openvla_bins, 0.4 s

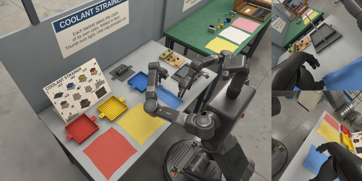R 364 17 1455, 0 67 74, -70 53 -48, 95, tips 15 -8 124, 23 101 125, 6 104 125, -10 40 66, -21 39 60. L 209 -85 1542, 1 66 75, -66 56 -49, 41, tips 15 -19 124, 24 -75 125, 7 -75 125, -10 -40 66, -21 -40 59. Base. Camera 1188, 0 -66 -75

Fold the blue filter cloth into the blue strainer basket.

122 123 131 120 153 149 144 128 141 128 128 116 128 128 115 128 128 128 128 128 128 128 116 146 109 123 113 99 109 128 128 128 128 128 128 128 128 128 128 128 128 128 128 128 128 128 128
